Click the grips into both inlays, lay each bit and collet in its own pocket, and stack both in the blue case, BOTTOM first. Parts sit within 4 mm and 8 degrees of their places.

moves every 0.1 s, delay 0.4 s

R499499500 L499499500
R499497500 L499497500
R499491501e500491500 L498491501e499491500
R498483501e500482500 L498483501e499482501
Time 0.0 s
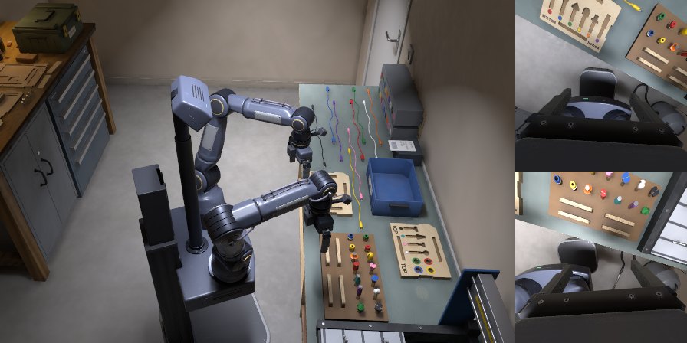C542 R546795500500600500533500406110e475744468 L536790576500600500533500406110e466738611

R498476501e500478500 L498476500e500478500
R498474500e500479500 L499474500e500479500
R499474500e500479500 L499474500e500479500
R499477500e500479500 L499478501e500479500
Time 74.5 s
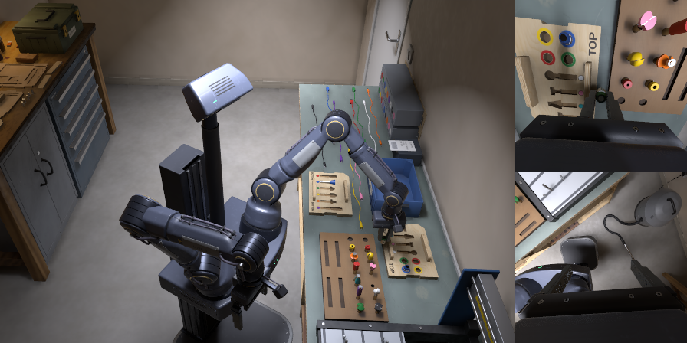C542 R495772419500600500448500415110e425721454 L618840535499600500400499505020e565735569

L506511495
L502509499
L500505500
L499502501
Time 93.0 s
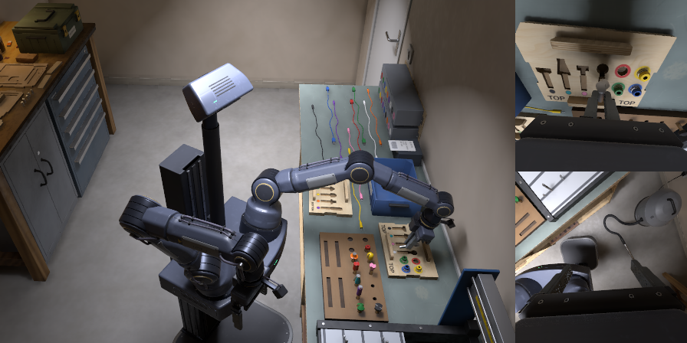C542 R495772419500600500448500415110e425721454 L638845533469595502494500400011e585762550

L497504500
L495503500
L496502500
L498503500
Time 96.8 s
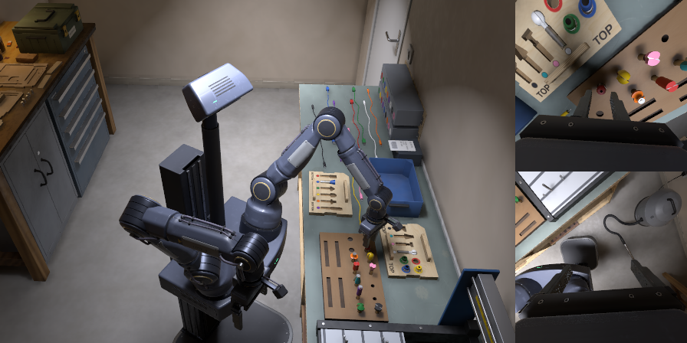C542 R495772419500600500448500415110e425721454 L602842534500600500426500433034e557727565

L498512500500501500500
L499516501
L499516501
L499511501
L499505501500500500482
L499502501
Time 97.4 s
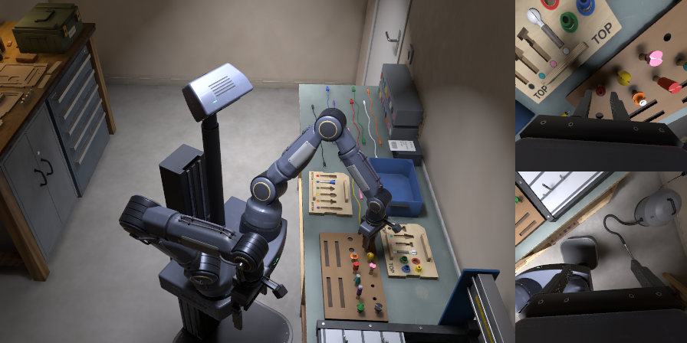C542 R495772419500600500448500415110e425721454 L602845534500600500426500433034e558728564

hold
hold
hold
hold
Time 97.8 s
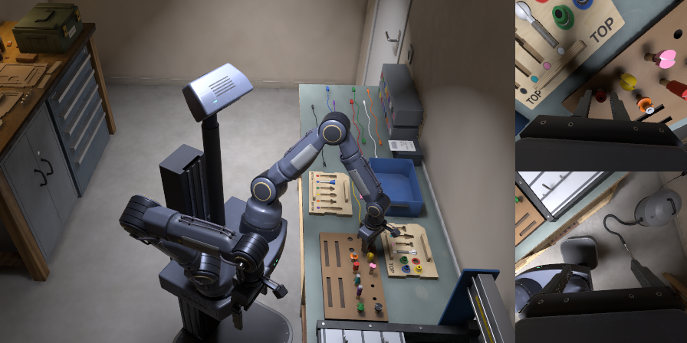C542 R495772419500600500448500415110e425721454 L602850534500600500425500434034e561731562

hold
hold
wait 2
L499499500500500500495
hold
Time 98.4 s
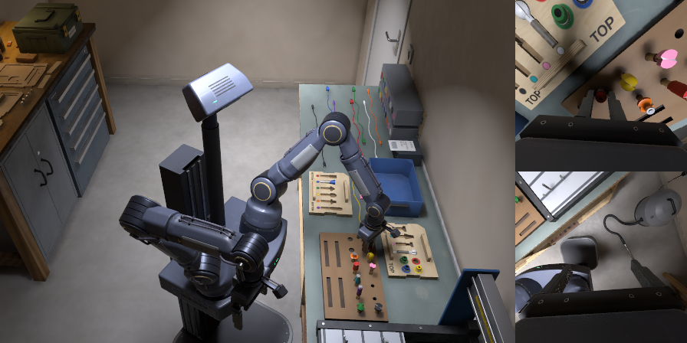C542 R495772419500600500448500415110e425721454 L602850534500600500425500434020e561731562

hold
hold
hold
L500500501
hold
L500499501
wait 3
L499496501
L499491501
L499483500
L500477500
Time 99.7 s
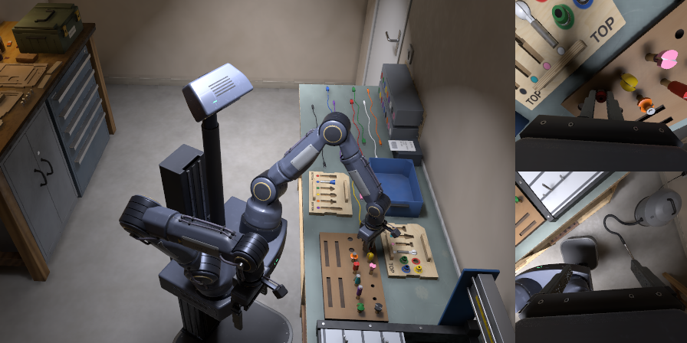C542 R495772419500600500448500415110e425721454 L602850534500600500425500434020e561731562

L505478499
L511483497
L522491494
L534497491
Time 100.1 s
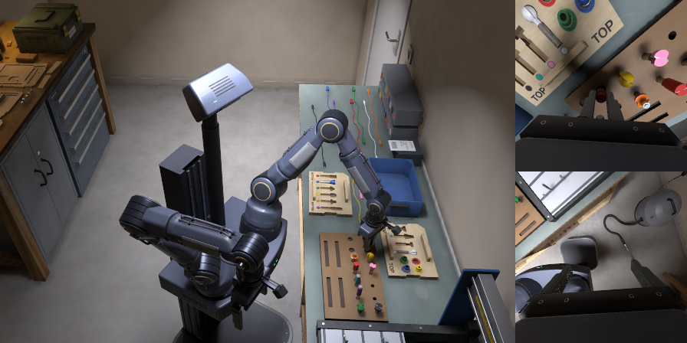C542 R495772419500600500448500415110e425721454 L602845534500600500425500433020e559729563

L547501488
L556502486499500499500
L557502485
L552502487
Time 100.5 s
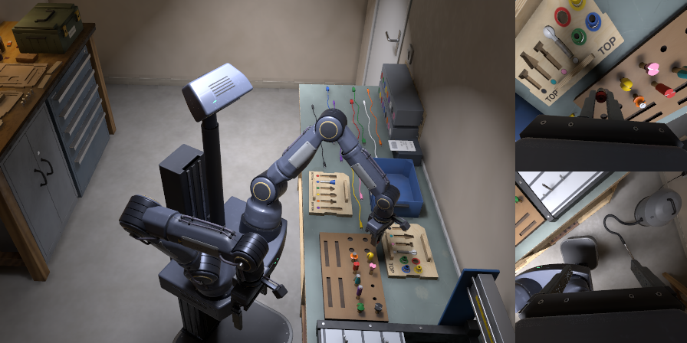C542 R495772419500600500448500415110e425721454 L610839532499600500425500434020e558729564

L541502490
L530502493
L517503495
L508505498
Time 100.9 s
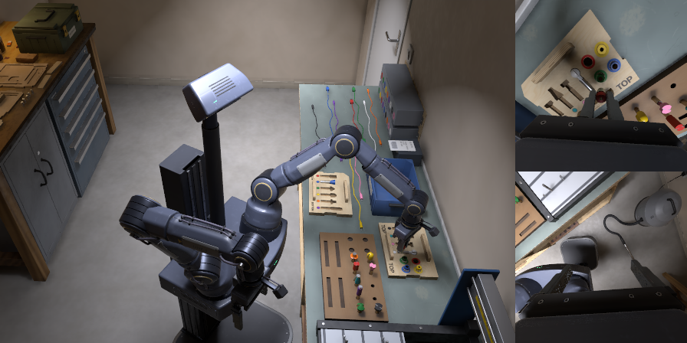C542 R495772419500600500448500415110e425721454 L633840526499600500425499434020e571740557

L503504500
L501503500
L499501500
hold
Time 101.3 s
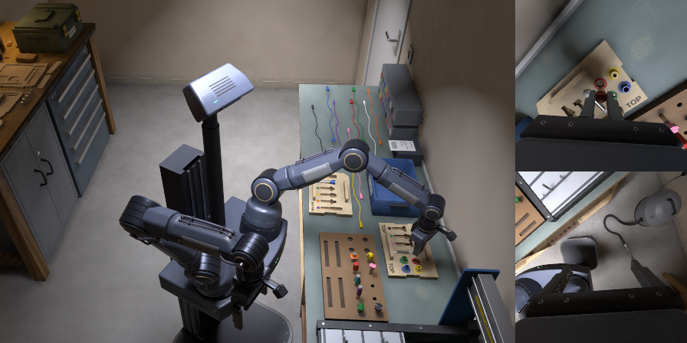C542 R495772419500600500448500415110e425722454 L645842523500600500425500434020e579751552

hold
hold
hold
L499505501
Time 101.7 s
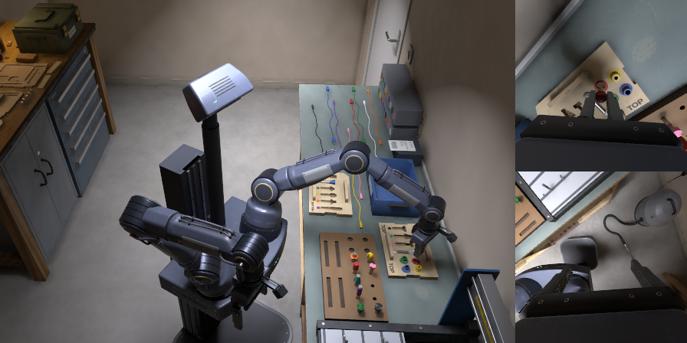C542 R495772419500600500448500415110e425722454 L645843523500600500425500433020e580753552

L499510501
L499513501
L499513501
L499512500
L499511500
L499508501
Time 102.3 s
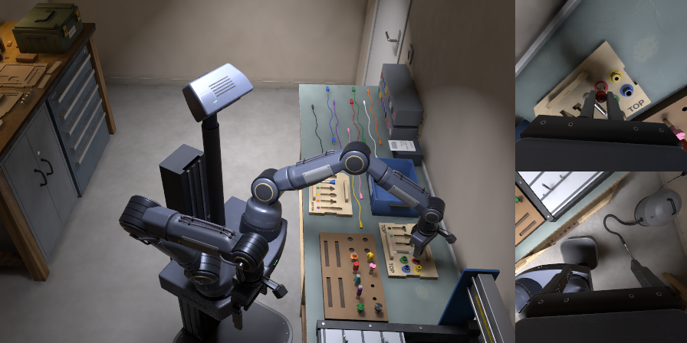C542 R495772419500600500448500415110e425721454 L645846523500600500425500433020e580754551

L499505501500499500510
L499502501500499500508
L499500500500500500500
hold
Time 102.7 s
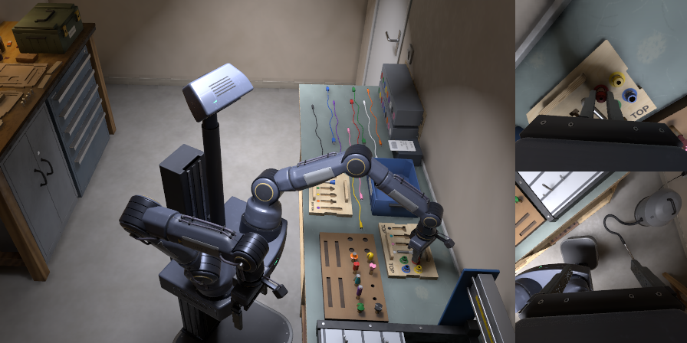C542 R495772419500600500448500415110e425721454 L645851523500600500425500434020e582756551

hold
hold
hold
hold
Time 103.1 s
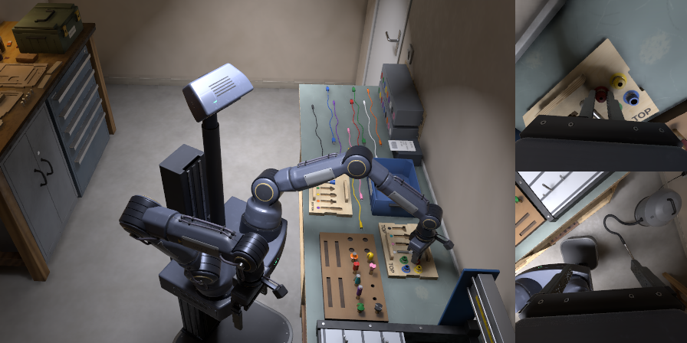C542 R495772419500600500448500415110e425721454 L645853523500600500426500433027e582757551

L499495501
L499491501
L499486501
L499483500500500500512
L496485496498502500500
L492489491495505499500
L485492484491510499500
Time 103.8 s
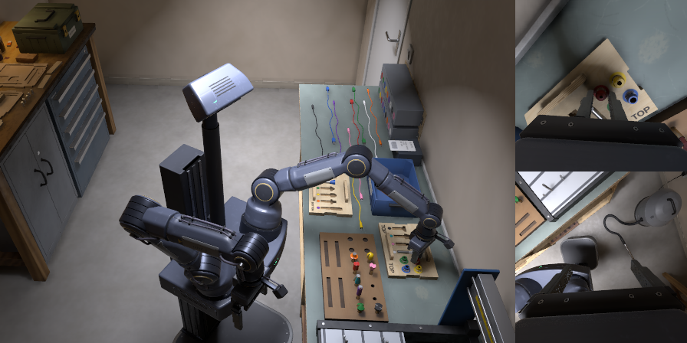C542 R495772419500600500448500415110e425721454 L645851523500600500426500433028e582756551

L478494476487514498500
L470494467482519497500
L463492459477524497500
L459491455475527497500
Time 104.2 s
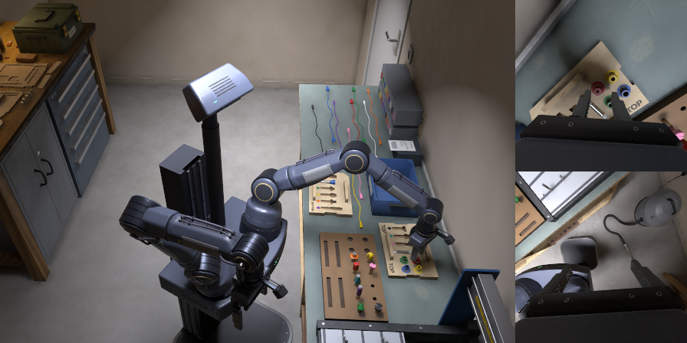C542 R495772419500600500448500415110e425721454 L644845521501600496423498436040e579752553

L457491451474528497500
L457491450473528497500
L457491451473528497500
L458491454474527496500
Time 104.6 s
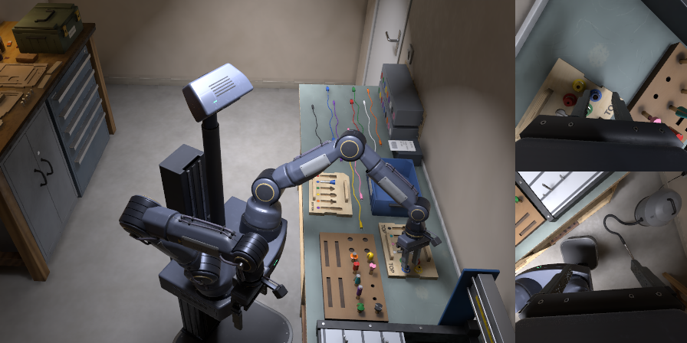C542 R495772419500600500448500415110e425721454 L632843507500596471409488461040e576746562

L463492459477524497500
L471494467481519498500
L478496476486514499500
L486500485491509499500
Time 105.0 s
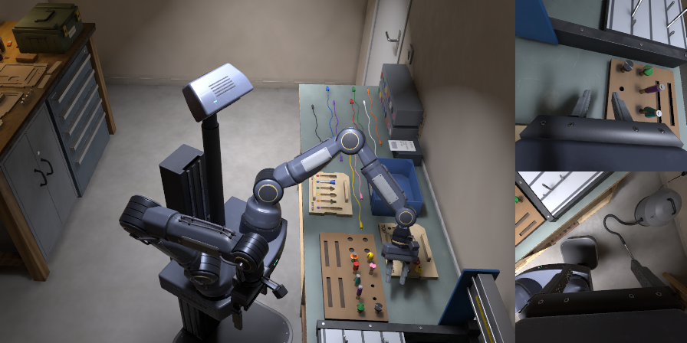C542 R495772419500600500448500415110e425721454 L613839485485578440401487508040e580752572

L491504492495505499500
L496505498498502500500
L498503500
hold
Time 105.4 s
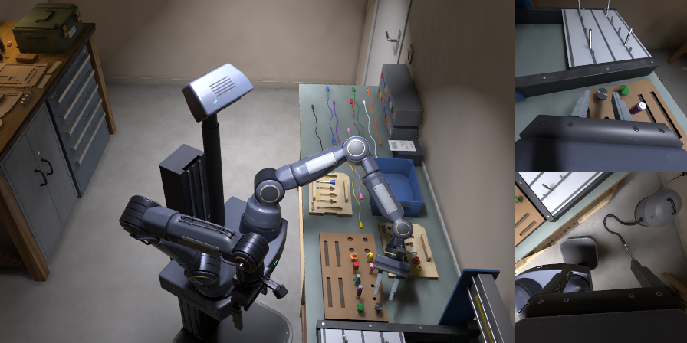C542 R495772419500600500448500415110e425721454 L601837470468560427408498539040e586766574

L500500501
hold
hold
hold
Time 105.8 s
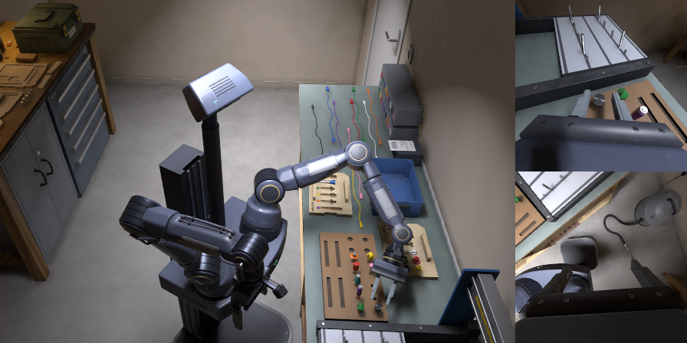C542 R495772419500600500448500415110e425721454 L598839468464557426410500543040e588770574

L500505500
L501511500
L501515500
L500515501
L499512501
L499507501500500499484
